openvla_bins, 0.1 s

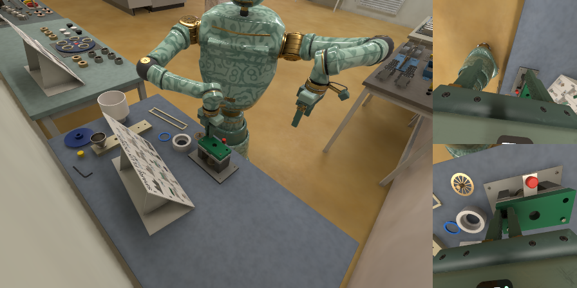R -32 -45 941, -7 69 72, 72 54 -44, 12. L 309 -95 760, -7 68 73, -70 49 -52, 81. Base. Camera 792, 7 -68 -73

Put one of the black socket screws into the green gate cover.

128 128 128 125 157 159 0 128 128 128 128 128 128 189 128 128 128
